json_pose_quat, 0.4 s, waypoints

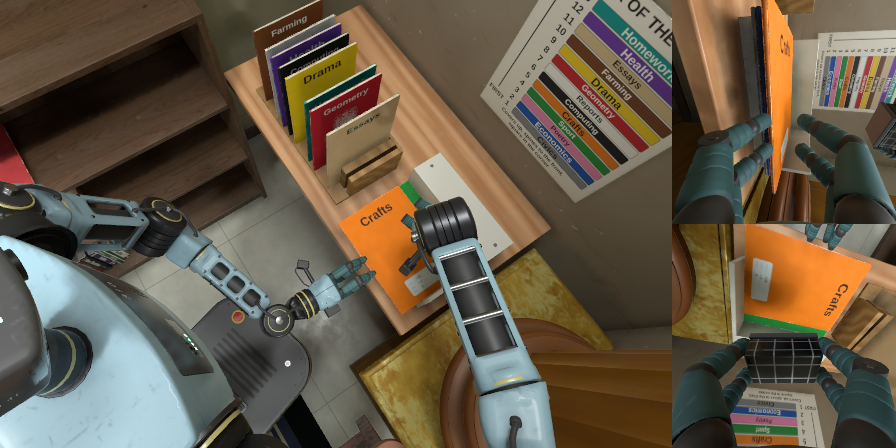R 545 -207 1021, 34 0 -94, 1 100 0, 67, tips 19 -42 132, 19 41 132, -19 41 132, -19 -42 132. L 437 -141 838, 94 -30 -19, 18 -5 98, 26, tips 19 21 131, 19 -21 131, -19 -20 131, -19 20 131. Base. Camera 246 -188 1724, 25 18 -95, 65 -76 3
{"right": {"position": [0.545, -0.207, 1.021], "rotation": [0.174, 0.005, 0.985, -0.001], "gripper": 0.067, "thumb": [0.019, -0.042, 0.132], "index": [0.019, 0.041, 0.132], "middle": [-0.019, 0.041, 0.132], "ring": [-0.019, -0.042, 0.132]}, "left": {"position": [0.437, -0.141, 0.838], "rotation": [0.515, 0.621, 0.456, 0.376], "gripper": 0.026, "thumb": [0.019, 0.021, 0.131], "index": [0.019, -0.021, 0.131], "middle": [-0.019, -0.020, 0.131], "ring": [-0.019, 0.020, 0.131]}, "base": [0.000, 0.000, 0.000]}

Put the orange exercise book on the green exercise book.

{"right": {"gripper": 0.052, "thumb": [0.019, -0.023, 0.130], "index": [0.017, 0.011, 0.126], "middle": [-0.020, 0.010, 0.126], "ring": [-0.020, -0.011, 0.126]}, "left": {"position": [0.477, -0.156, 0.841], "rotation": [0.516, 0.620, 0.455, 0.377], "middle": [-0.019, -0.021, 0.131], "ring": [-0.019, 0.021, 0.131]}}
